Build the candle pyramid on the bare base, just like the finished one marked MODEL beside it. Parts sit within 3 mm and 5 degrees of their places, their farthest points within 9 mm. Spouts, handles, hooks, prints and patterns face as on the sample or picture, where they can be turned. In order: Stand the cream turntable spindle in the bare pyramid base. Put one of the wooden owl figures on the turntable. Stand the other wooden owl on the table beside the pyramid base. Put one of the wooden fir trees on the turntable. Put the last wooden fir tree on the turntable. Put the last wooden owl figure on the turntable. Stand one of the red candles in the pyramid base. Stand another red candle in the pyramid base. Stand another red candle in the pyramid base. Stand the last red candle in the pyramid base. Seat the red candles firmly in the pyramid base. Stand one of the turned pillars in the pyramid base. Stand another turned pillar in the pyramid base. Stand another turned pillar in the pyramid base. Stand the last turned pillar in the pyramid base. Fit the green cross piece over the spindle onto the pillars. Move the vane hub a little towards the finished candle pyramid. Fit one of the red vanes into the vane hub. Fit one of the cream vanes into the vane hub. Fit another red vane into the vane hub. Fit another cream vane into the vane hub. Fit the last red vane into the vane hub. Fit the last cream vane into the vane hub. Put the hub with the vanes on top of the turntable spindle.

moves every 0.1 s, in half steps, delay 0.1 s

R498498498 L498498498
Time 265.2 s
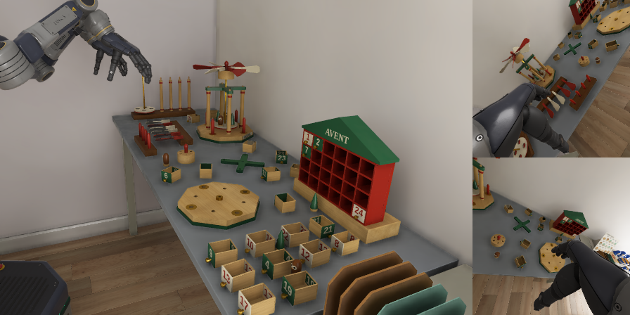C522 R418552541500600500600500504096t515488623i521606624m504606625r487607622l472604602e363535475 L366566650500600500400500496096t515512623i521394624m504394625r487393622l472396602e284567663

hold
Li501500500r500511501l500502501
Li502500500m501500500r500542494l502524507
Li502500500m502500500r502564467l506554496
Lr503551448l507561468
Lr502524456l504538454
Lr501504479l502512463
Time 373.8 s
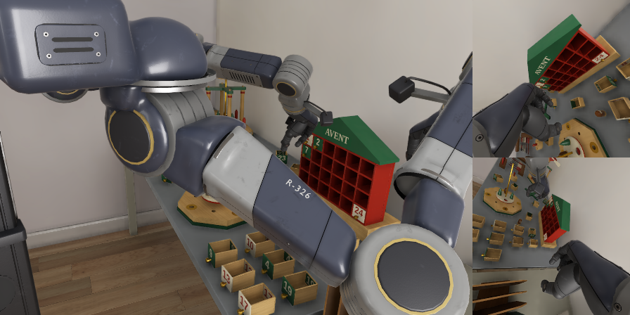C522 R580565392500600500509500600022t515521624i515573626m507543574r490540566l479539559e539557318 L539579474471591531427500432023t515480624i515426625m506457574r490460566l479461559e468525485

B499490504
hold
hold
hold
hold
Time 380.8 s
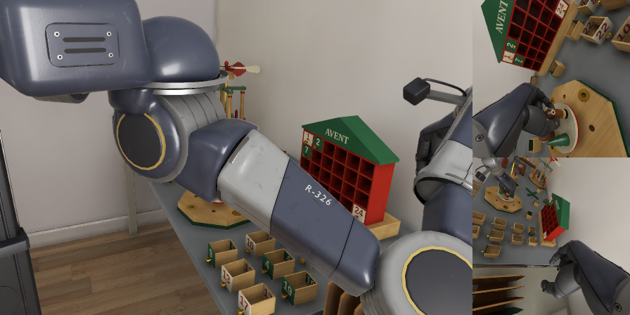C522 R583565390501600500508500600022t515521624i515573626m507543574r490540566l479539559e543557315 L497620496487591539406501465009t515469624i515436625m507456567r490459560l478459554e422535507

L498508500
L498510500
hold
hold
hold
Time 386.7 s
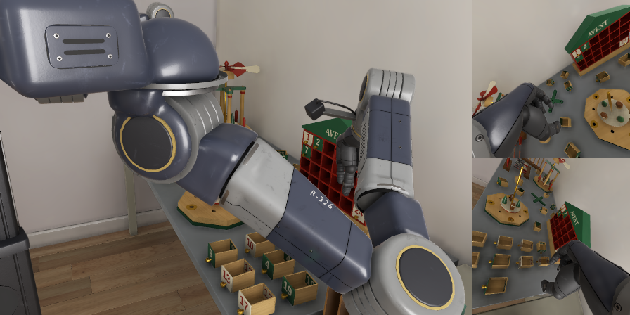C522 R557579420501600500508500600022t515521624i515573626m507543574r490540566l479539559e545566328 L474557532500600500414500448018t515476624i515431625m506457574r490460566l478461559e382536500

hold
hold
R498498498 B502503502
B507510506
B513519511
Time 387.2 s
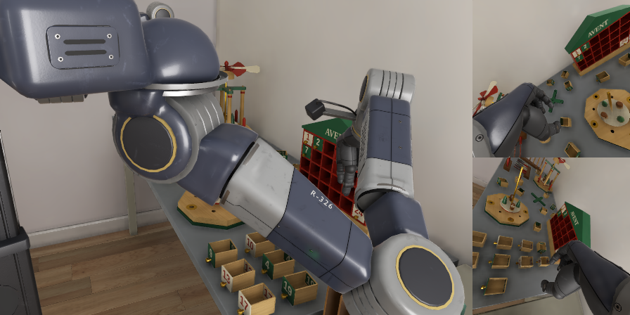C522 R557579420501600500507500600022t515521624i515573626m507543574r490540566l479539559e545566328 L473556533500600500415500448018t515476624i515431625m506457574r490460566l478461559e382536500

B519529516
L495506510 B525537521
B529544525
B532549528
B534552530
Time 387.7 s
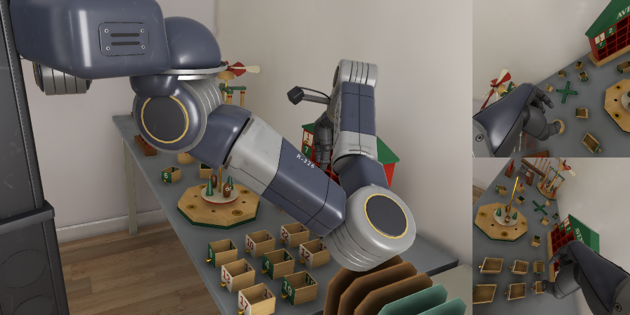C522 R551579453500600500500500600022t515521624i515573626m507543574r490540566l479539559e546566356 L459557559500600500419500442018t515476624i515431625m506457574r490460566l478461559e371536517

B535553530
B535553530
B534552529
B531548528
B527542524
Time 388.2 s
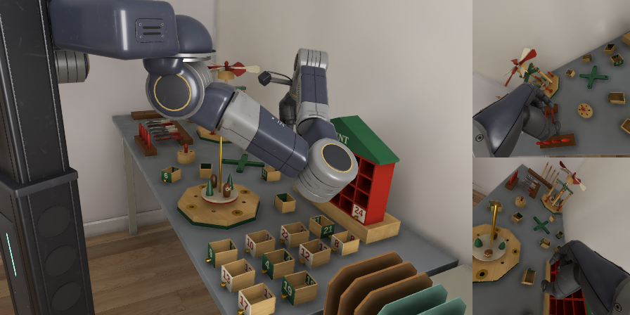C522 R536579501501600500488500599022t515521624i515573626m507543574r490540566l479539559e542566404 L432557595500600500426500433018t515476624i515431625m506457574r490460566l478461559e350536543

B523534520
B518526515
B511517510
B505508505
hold
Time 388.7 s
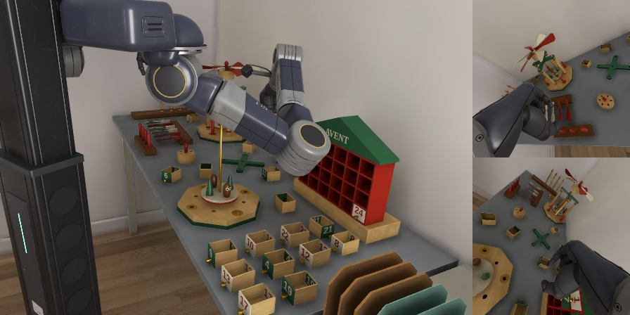C522 R525579525501600500482500598022t515521624i515573626m507543574r490540566l479539559e537566431 L416557613500600499430500428018t515476624i515431625m506457574r490460566l478461559e336536557

hold
hold
hold
hold
hold
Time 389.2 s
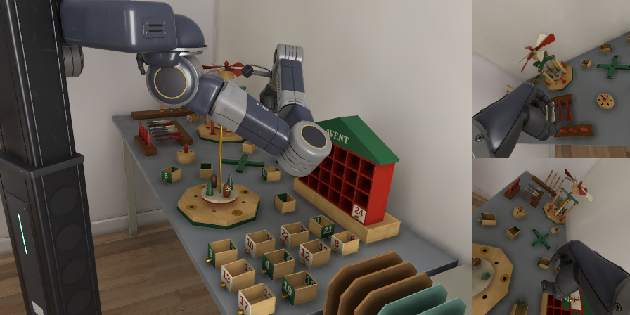C522 R526579524501600500482500598022t515521624i515573626m507543574r490540566l479539559e537566432 L417557612500600500430500428018t515476624i515431625m506457574r490460566l478461559e336536558

hold
hold
hold
L498524498500504500500
L496554500500510500500
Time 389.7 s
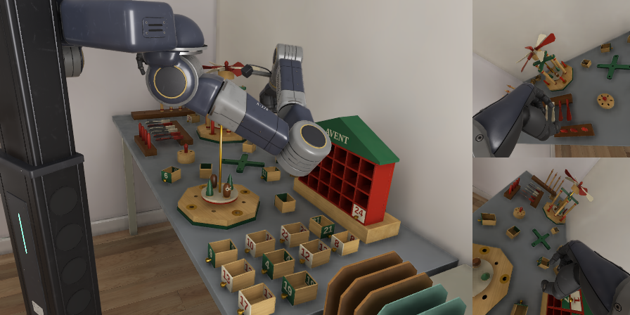C522 R526579524501600500482500598022t515521624i515573626m507543574r490540566l479539559e537566433 L416557612500600500430500429018t515476624i515431625m506457574r490460566l478461559e336536558

L494580502500514500500
L492594501500516500500e491556481
L494600500500518500500e494558479
L494602498502518500500e500560480
L494602500502518500500e504560478
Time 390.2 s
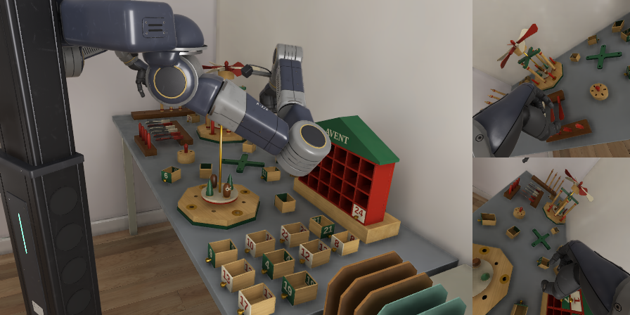C522 R525579524501600500482500598022t515521624i515573626m507543574r490540566l479539559e537566433 L415582613500600499420499440018t515476624i515431625m506457574r490460566l478461559e334550554

L494600500500518500500e508556481
L492598499500516500500e508550481
L492592499500516500500e511546483
L494572500500512500500e511534489
L498548498500508500500e508522495
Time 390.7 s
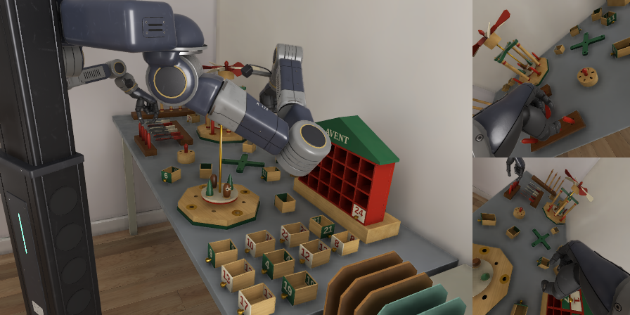C522 R526579525501600500482500598022t515521624i515573626m507543574r490540566l479539559e537566433 L413609613500600499412500453018t515476624i515431625m506457574r490460566l478461559e336565548

L500522498e506510498
L500506498
hold
hold
L498512498t500497500i499503500
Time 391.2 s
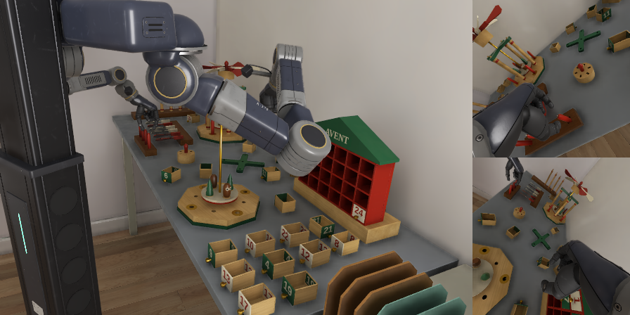C522 R526579524501600500482500598022t515521624i515573626m507543574r490540566l479539559e537566433 L413614613500600499411500455018t515476624i515431625m506457574r490460566l478461559e337568547

L498528498502502500500i500503499
L498536498t501493499i501508498m500500498r500500498l501500498
L498534498t500501500i500501500m500500501r500500501l501500500
L500530498t500498500i500503500m500500499r500500499
L500524498t500500501i499499501m500500501r500500501l500500501
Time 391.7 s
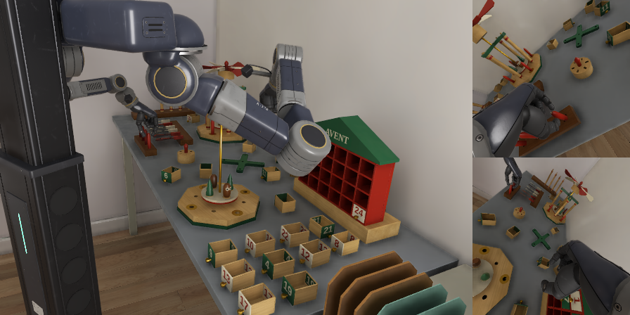C522 R526579524501600500482500598022t515521624i515573626m507543574r490540566l479539559e537566433 L413622613500600500410500456011t515472624i516435625m506457574r490460566l479461559e338572545

L500514498t500497501i500503501
L500506498t500496501
Lt500495500i500505500
Lt500494500i501507500
Lt500494500
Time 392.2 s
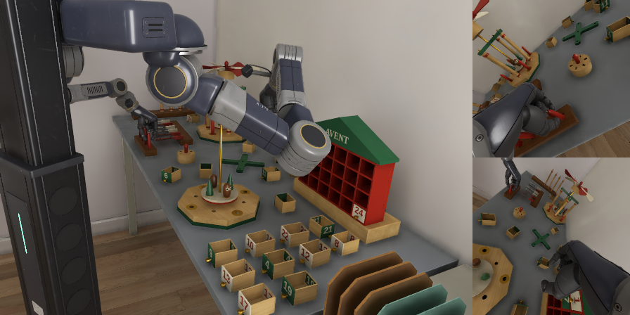C522 R526579524501600500482500598022t515521624i515573626m507543574r490540566l479539559e537566433 L413625613500600500410500456005t515468625i516439626m506457574r490460566l479461559e339574545

Lt500497500
Lt500496498i500505498
Lt500492496i501509496m500500497r500500498l500500498
Lt501488495i502512495r500500497l501500497
Lm500500497
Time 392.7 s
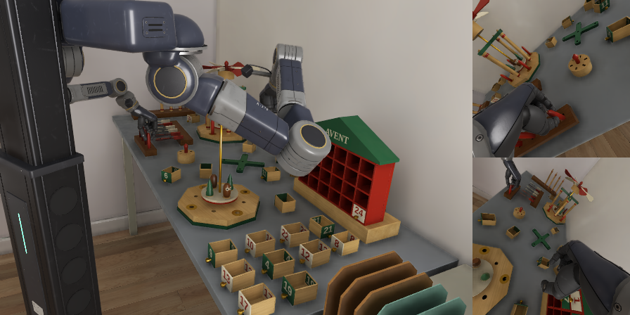C522 R526579524501600500482500598022t515521624i515573626m507543574r490540566l479539559e537566433 L413625613500600500410500456002t515466624i516443625m506456573r490460565l479461558e339574545

L498496498t502486496i502512496m500500497r500500497l501499497
L498480498t503482494i503516493m500500497r500500497e494486506
L498464498i503517493m500500497l500500498
L500460498m500500497r500500497l500500498
L500464498t503482494m500500497l500500498
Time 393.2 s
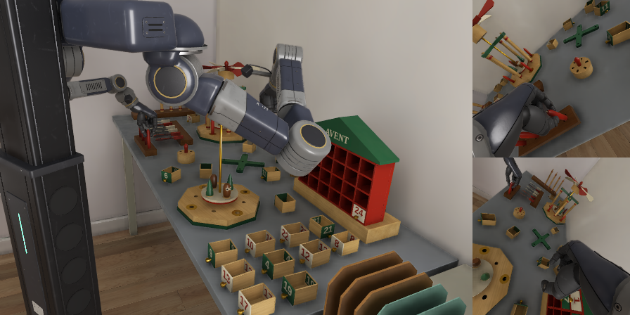C522 R526579524501600500482500598022t515521624i515573626m507543574r490540566l479539559e537566433 L413620613500600500410500456001t515465624i518443625m506456568r490460561l479460555e338571545

L500478498m500500497r500499497l500499498
Lm500500497l500499498
hold
L500498498m500499498r499499499l500499499
R500498496 L502494496
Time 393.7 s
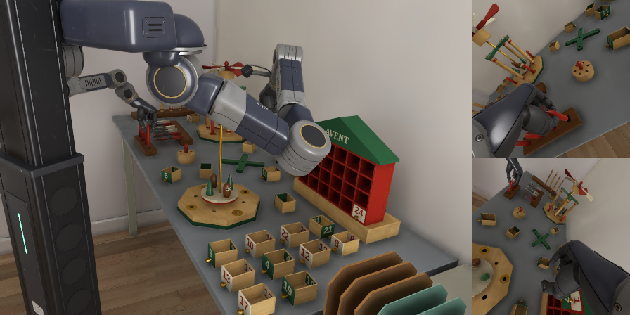C522 R526579524501600500482500598022t515521624i515573626m507543574r490540566l479539559e537566433 L413616613500600500410500456001t515465624i518443625m506456564r490459557l479459552e337570546

R511488489 L513478485500506500500
R526476480 L529464468500512500500t504482494r500499499
R540464471 L550464448500518498500e505486514
R547458464 L567472433502524498500e511490517
R549458464 L576484426502524500500e519498519
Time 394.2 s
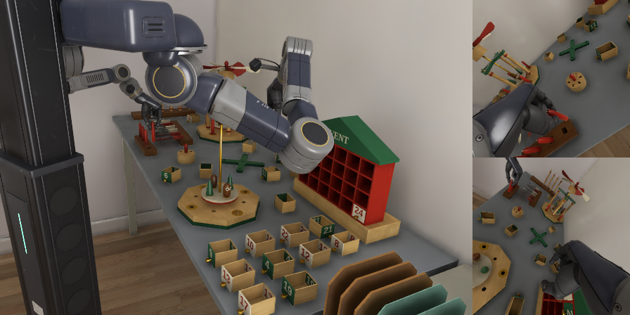C522 R532573520501600500482500598022t515521624i515573626m507543574r490540566l479539559e538564430 L421610605500600500406501466001t515465624i518443625m506455563r490458556l478458551e337568548

R545460467500500502500 L576496424500524500500e526504522
R534468475 L576500424500524500500e532506523
R521478482 L576498424500522498500e534506523
R511490491 L576498424500522498500e542504527
R502496496 L576498426500524498500e550504530
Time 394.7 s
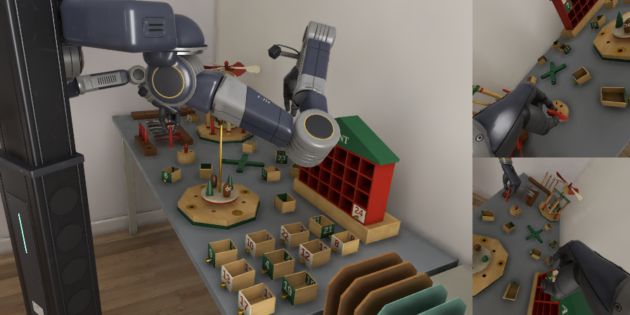C522 R542565513500600500482500598022t515521624i515573626m507543574r490540566l479539559e539559426 L443608584501600501401501487001t516465624i518443625m506455563r490458556l478458551e344568554

R498498498 L578498426500524500500t505482493r500499499e556502532
L576500424500522500500e562502531
L576500424500522498500e564500529
L576498424500522498500e570498527
L576498424500522498500e578498524
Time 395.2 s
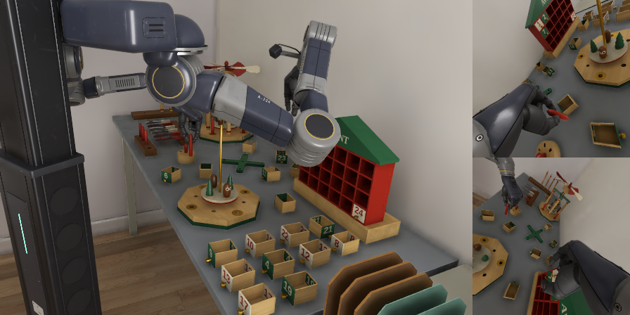C522 R542565513500600500482500598022t515521624i515573626m507543574r490540566l479539559e539558426 L465608564501600501400501510001t517465624i518443625m506455563r490457556l478458551e360568562

L576498426500524498500e583498520
L574498425500524498500e587496515
L574498425500522498500e590494509
L576498426500522498500e592494503
L576498426500522498500e594492497
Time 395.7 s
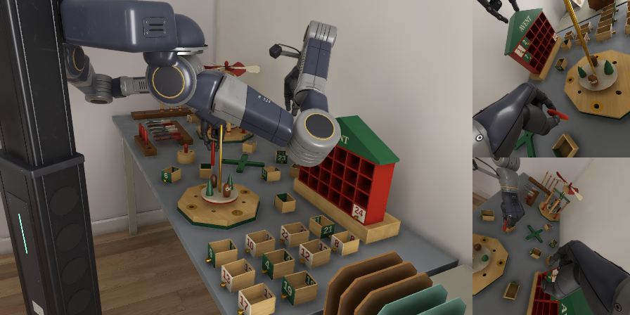C522 R542565513500600500482500598022t515521624i515573626m507543574r490540566l479539559e539558426 L486608543502600501405501531001t518465624i518443625m506455563r490457556l478458551e383567567

L574498423500522498500e595492489
L574500425500524498500e594492481
L570516431500524498500e586498473
L561532439500522496500e575504468
L542540455500518496500
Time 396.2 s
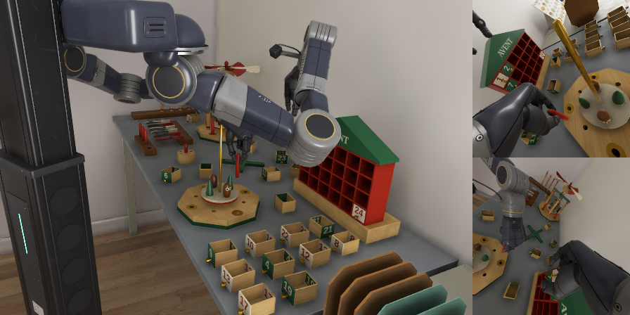C522 R542565513500600500482500598022t515521624i515573626m507543574r490540566l479539559e539558426 L507611523502600500414502552001t518465624i518443625m506455563r490457556l478458551e409565563

L524536474500512498500
L509520489
L498504496500502498500
hold
hold
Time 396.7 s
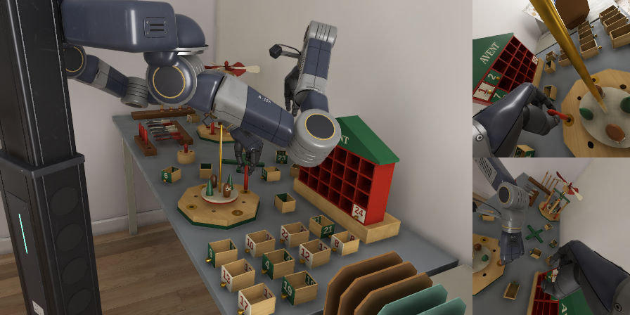C522 R542565513500600500482500598022t515521624i515573626m507543574r490540566l479539559e539558426 L512617518504600500419503558001t518465624i518443625m506455563r490457556l478458551e417567558

hold
hold
L498500502
L496498502
hold
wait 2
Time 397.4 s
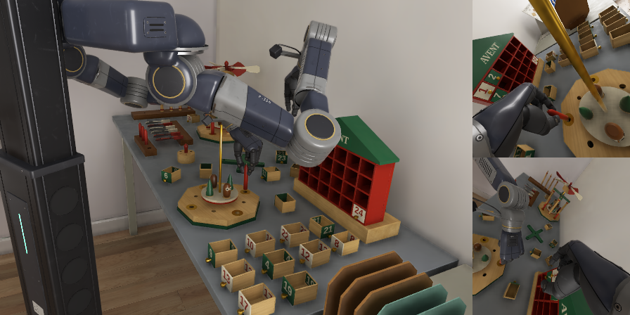C522 R542565513500600500482500598022t515521624i515573626m507543574r490540566l479539559e539558426 L512617518504600500419503558001t518465624i518443625m506455563r490457556l478458551e416567559

L496506500502500498500
L494514500502500496500
L494514500
L496510500
L498506500
hold
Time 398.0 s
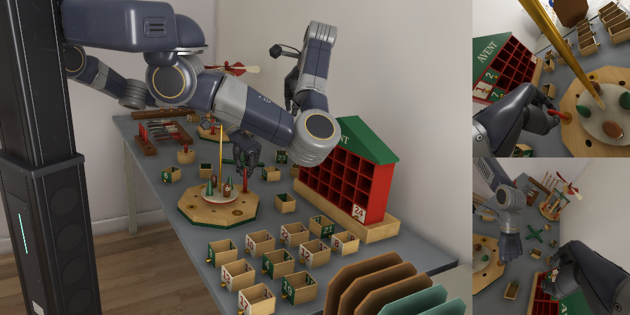C522 R542565513500600500482500598022t515521624i515573626m507543574r490540566l479539559e539558426 L512620519505600501419504558001t518465624i518443625m506455563r490457556l478458551e415569558

hold
L496506500t503479492i502521491
L496514500t504472488i504527487
L496518500t504471487i504528486
L494520502
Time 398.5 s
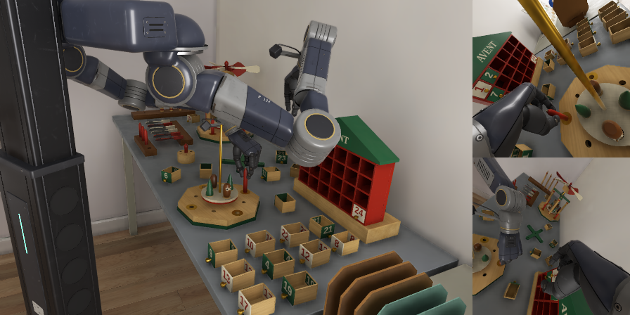C522 R542565513500600500482500598022t515521624i515573626m507543574r490540566l479539559e539558426 L512621519506600501419504558001t517465624i516443625m506455563r490457556l478458551e415569558

L494520502
hold
hold
L496522500
L494528500
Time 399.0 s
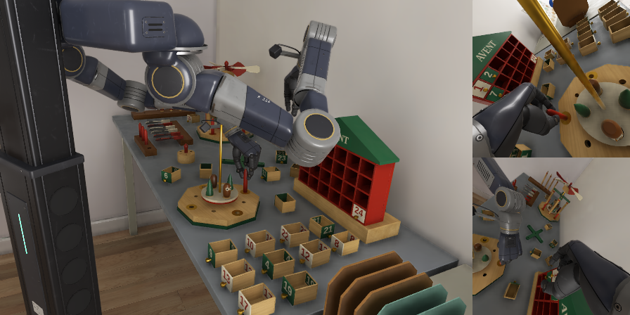C522 R542565513500600500482500598022t515521624i515573626m507543574r490540566l479539559e539558426 L512621519506600501419505558000t517464624i516443625m506455563r490457556l478458551e415570558

L494532502t501472487i506529485
L496520502
L494514500
hold
hold
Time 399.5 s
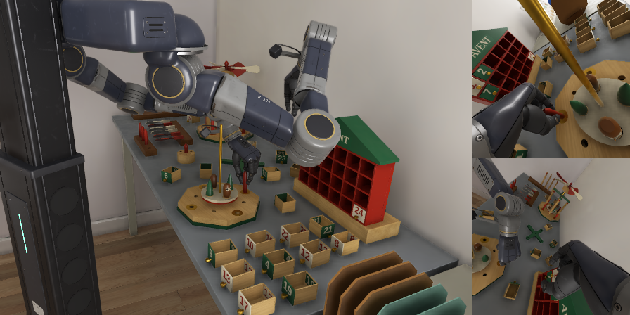C522 R542565513500600500482500598022t515521624i515573626m507543574r490540566l479539559e539558426 L511626519506600501419504558000t519464624i516443625m506455563r490457556l478458551e414572557

hold
L496502500
L498502498t498478491i504522490
Lt499492498i501508498
Lt500501500i500499500
Lt500502500i499498500
Lt500503500i500497500
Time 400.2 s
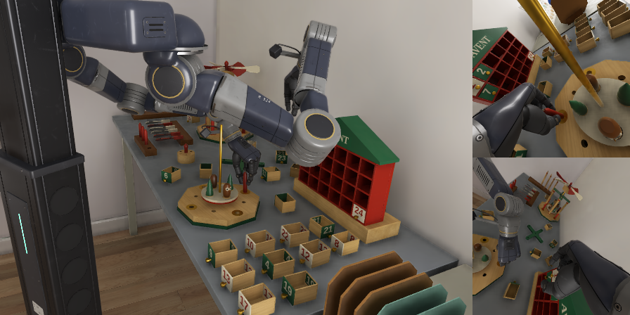C522 R542565513500600500482500598022t515521624i515573626m507543574r490540566l479539559e539558426 L511626519506600501419504558002t519465624i516442625m506455563r490457556l478458551e415572556

Li500497500
Lt500502500
Lt499501500m500500502r500501501l500501501
L496492500t497504500i499496500r500501502l500501504
L496472500t497507500i499493500m500501507r500502506l500501503e501484510
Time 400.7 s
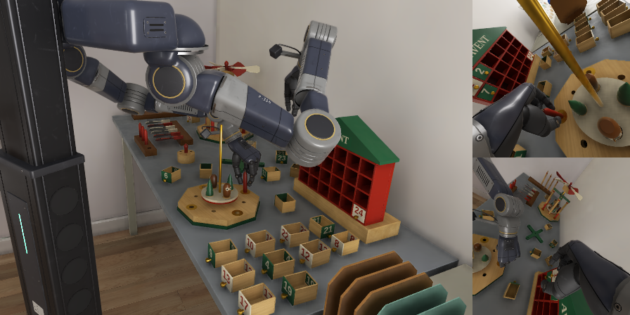C522 R542565513500600500482500598022t515521624i515573626m507543574r490540566l479539559e539558426 L511626518505600501419503558007t519469624i516438625m506455563r490457556l478459551e415572556

L496452500t497507500m500501505r500501504l501501506e503474516
L494448498i500496500m500501507r500503504l501501504
L494454498m500500505r500502503l501501504
L496472500m500500504r500501503l500500502
hold
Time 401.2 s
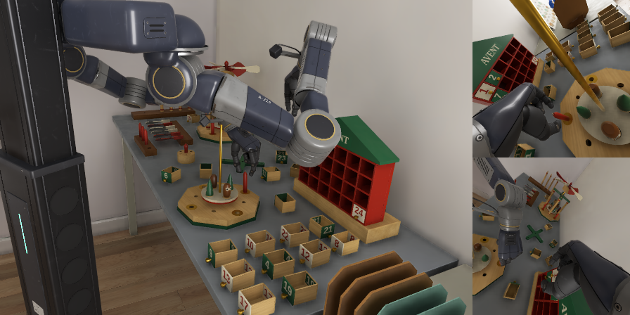C522 R542565513500600500482500598022t515521624i515573626m507543574r490540566l479539559e539558426 L511616518505600502419504558017t516476624i515431625m507457572r490461562l479461558e415567560

Lm500500501l500500501
Lr500499501
L496496500r500499501
L494474504500498500500r500499501
L485454513r500500501
L463458535500492500500
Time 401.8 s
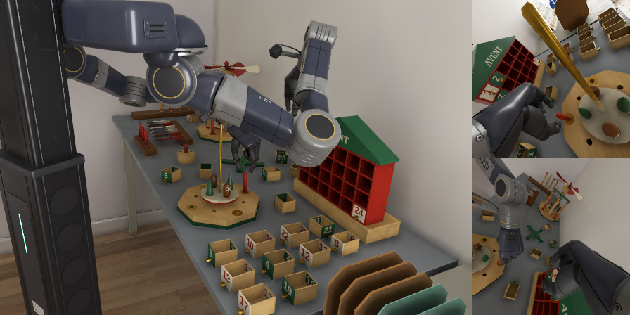C522 R542565513500600500482500598022t515521624i515573626m507543574r490540566l479539559e539558426 L510613519505600501419503558018t516476624i515431625m507457574r490460565l478461560e415566560

L439472558500488500500e435492531
L428484571500486502500
L426494573500486502500
L426500573500486502500
L426500573500486502500e415506507
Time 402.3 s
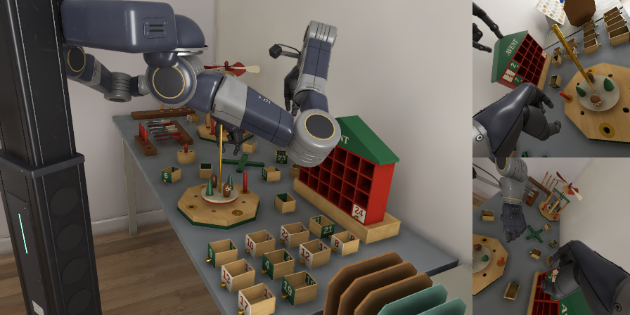C522 R542565513500600500482500598022t515521624i515573626m507543574r490540566l479539559e539558426 L495606534505600502413503549018t516476624i515431625m507457574r490460566l478461560e397565567

L426500573498486502500e417502504
L426500573500486502500e420504496
L426500573500486502500e425506490
L426498573500486502500e429502488
L426500573500486502500e433502485
